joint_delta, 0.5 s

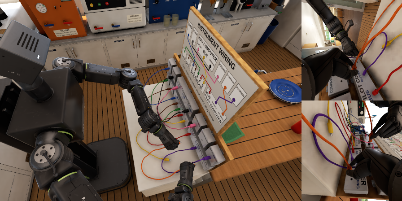R joints 87 63 -125 82 20 33 10, 578 -305 864, 69 18 -70, 1 97 26, 2, tips 12 30 104, 13 52 105, 6 38 53, -8 36 47, -18 35 43. L joints 69 1 -83 89 29 -56 -8, 526 -197 944, 69 2 -72, -3 100 1, 3, tips 14 -28 104, 13 -49 106, 6 -38 53, -9 -35 47, -18 -35 43. Torso joints 712. Base. Camera 353 -406 1661, 13 56 -82, 97 -24 -1

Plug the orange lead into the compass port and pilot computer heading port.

R501500499501499499501498t501509497i501491497m500500501r500500500l501499500 L616448452339658612442497t503479491i504520491m500500500r500500500l500500501 B500500500
